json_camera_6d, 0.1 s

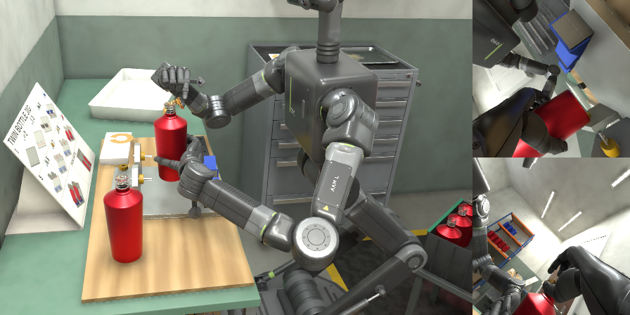R -139 -152 1240, 14 79 -59, 30 -61 -74, 8, tips 15 31 124, 16 63 125, 6 44 74, -10 40 66, -21 39 60. L -175 -11 1289, -76 -25 60, -65 31 -70, 70, tips 17 0 125, 21 -85 126, 5 -85 126, -12 -86 122, -27 -87 109. Base. Camera 762, 5 -89 -46
{"right": {"position": [-0.139, -0.152, 1.240], "rotation": [0.944, 0.071, 0.322, 0.297, -0.606, -0.738], "gripper": 0.008, "thumb": [0.015, 0.031, 0.124], "index": [0.016, 0.063, 0.125], "middle": [0.006, 0.044, 0.074], "ring": [-0.010, 0.040, 0.066], "little": [-0.021, 0.039, 0.060]}, "left": {"position": [-0.175, -0.011, 1.289], "rotation": [0.013, 0.920, 0.393, -0.649, 0.307, -0.696], "gripper": 0.070, "thumb": [0.017, 0.000, 0.125], "index": [0.021, -0.085, 0.126], "middle": [0.005, -0.085, 0.126], "ring": [-0.012, -0.086, 0.122], "little": [-0.027, -0.087, 0.109]}, "base": [0.000, 0.000, 0.000]}

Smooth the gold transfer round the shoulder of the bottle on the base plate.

{"right": {"position": [-0.140, -0.155, 1.247], "rotation": [0.944, 0.070, 0.323, 0.297, -0.606, -0.738], "gripper": 0.008, "thumb": [0.014, 0.030, 0.124], "index": [0.016, 0.064, 0.125], "middle": [0.006, 0.043, 0.075], "ring": [-0.009, 0.040, 0.066], "little": [-0.021, 0.040, 0.059]}, "left": {"position": [-0.175, -0.011, 1.288], "rotation": [0.013, 0.920, 0.392, -0.648, 0.306, -0.697], "gripper": 0.055, "thumb": [0.015, -0.057, 0.113], "index": [0.021, -0.055, 0.120], "middle": [0.005, -0.068, 0.122], "ring": [-0.011, -0.078, 0.121], "little": [-0.027, -0.084, 0.110]}, "base": [0.000, 0.000, 0.000]}
